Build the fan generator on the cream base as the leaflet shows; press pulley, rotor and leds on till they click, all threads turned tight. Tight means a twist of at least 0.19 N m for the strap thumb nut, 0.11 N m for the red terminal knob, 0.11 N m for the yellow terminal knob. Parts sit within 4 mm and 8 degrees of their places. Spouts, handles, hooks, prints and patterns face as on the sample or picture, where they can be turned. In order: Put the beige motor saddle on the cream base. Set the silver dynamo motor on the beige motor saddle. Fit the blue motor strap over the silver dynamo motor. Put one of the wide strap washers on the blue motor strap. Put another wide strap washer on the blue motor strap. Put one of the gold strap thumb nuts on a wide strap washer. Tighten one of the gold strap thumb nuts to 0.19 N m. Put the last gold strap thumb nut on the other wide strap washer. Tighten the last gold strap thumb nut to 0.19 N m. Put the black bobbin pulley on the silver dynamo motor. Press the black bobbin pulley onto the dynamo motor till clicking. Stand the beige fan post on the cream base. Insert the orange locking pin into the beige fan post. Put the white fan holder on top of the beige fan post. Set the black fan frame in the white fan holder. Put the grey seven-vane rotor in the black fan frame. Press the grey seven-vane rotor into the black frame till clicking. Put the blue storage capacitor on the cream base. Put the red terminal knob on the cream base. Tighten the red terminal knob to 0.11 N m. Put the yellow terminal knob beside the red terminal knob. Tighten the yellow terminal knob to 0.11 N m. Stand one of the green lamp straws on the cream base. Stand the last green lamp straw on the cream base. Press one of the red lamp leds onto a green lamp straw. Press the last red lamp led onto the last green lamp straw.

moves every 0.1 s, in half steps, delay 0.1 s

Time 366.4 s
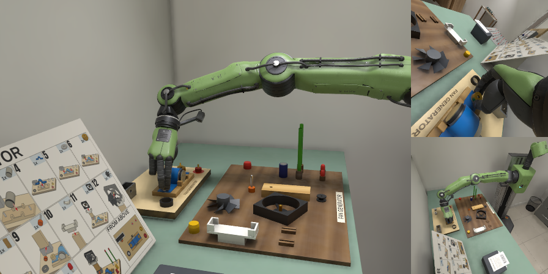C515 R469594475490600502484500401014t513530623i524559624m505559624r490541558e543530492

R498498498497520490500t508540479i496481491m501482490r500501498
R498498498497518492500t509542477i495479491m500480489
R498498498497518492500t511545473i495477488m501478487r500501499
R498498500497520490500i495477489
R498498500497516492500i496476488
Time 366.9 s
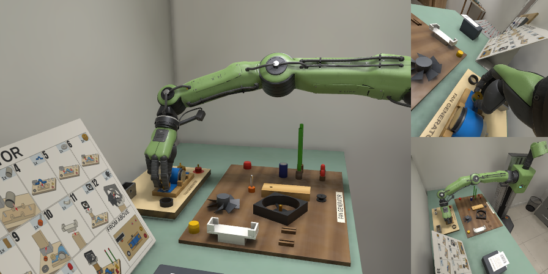C515 R469594475499600500468500405013t511531623i523560625m505558624r490543556e544530492

hold
hold
hold
hold
R500498498499512494500
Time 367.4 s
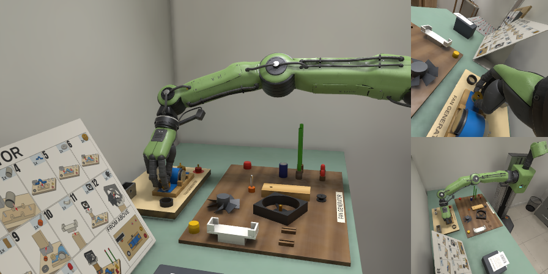C515 R469594475501600499463500407012t512531623i525559625m505558624r490543555e544530492

R500498500496524487500
R498498502494528485500t513545473
R498498502492526487500
R498498502495518491500
hold
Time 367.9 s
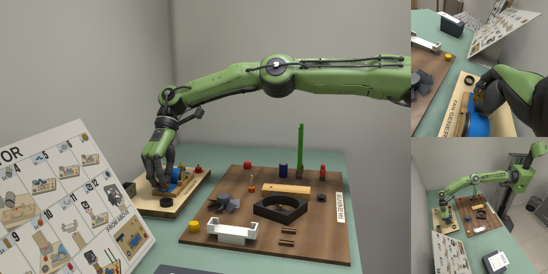C515 R469594475511599493445500417012t510532622i525559625m506559624r490543555e544531493

Rt516545473m499476486
hold
Rt514537482i495482492m499481490
R500498498500498500500t504513496i498494498m500493497
R502498498500496502500t499499500i500501500m499500500
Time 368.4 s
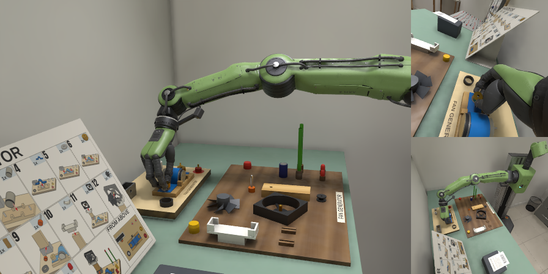C515 R468594475510599493445500416014t511531623i526560625m508559624r490543555e544530492

Rt498499499i500501499m497502500
R504500499502496502500t499498499i500502499m499503500
R502500498503490505500t500497500i500503500m500504500
R502500498507482509500t503493501i500509500m500509500r500498504
R502498498508472513500t504495502i499507501m500508501r500499505
